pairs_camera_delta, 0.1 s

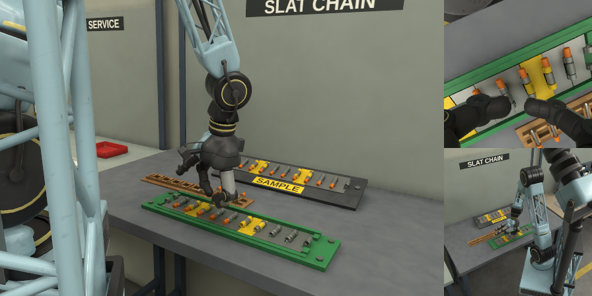R -24 122 819, -13 90 42, -51 -42 75, 14, tips 0 -20 158, 30 125 157, 0 18 160, -30 123 158. Camera 394, 2 -96 -26

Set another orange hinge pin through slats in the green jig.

position x=-1 y=-7 z=+18 rotation rx=-0.2 ry=+18.1 rz=+3.8 grip=+1 thumb thumb_x=+0 thumb_y=+0 thumb_z=+0 index index_x=+0 index_y=+1 index_z=+0 middle middle_x=+0 middle_y=+0 middle_z=+0 ring ring_x=+0 ring_y=+2 ring_z=-1
